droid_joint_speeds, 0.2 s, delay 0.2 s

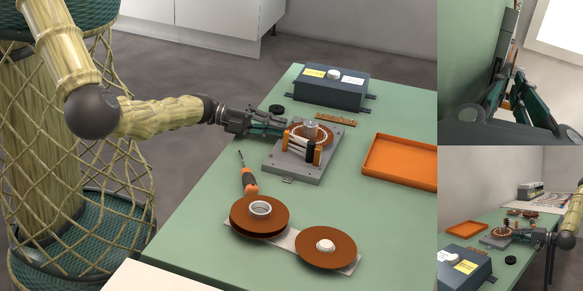R joints 53 32 73 107 -43 82 21, 701 -9 862, 99 10 -5, 5 0 100, 12. Torso joints 812. Camera 1088 -1363 1701, -32 78 -54, 92 40 3

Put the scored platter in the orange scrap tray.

[0.04, -0.03, 0.01, -0.08, 0.05, -0.06, 0.02, 0.89, 0.000]
